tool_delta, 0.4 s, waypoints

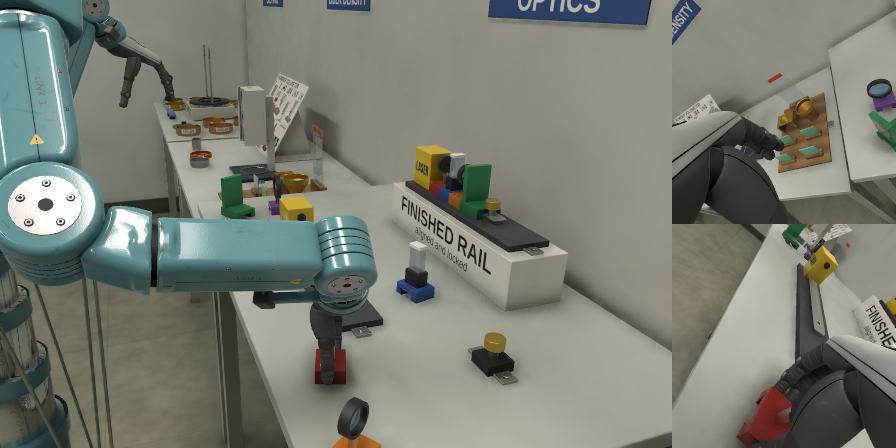R -5 445 657, 0 100 0, 0 0 100, 50, tips 16 8 125, 21 74 126, 4 72 126. L -414 206 1285, 0 100 0, -65 0 -76, 96, tips 15 12 123, 21 -106 124, 4 -106 125. Base. Camera 466, 0 36 93, 100 -1 0

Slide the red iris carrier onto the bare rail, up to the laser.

R500500500500500500481t501526497i499485496m500493498
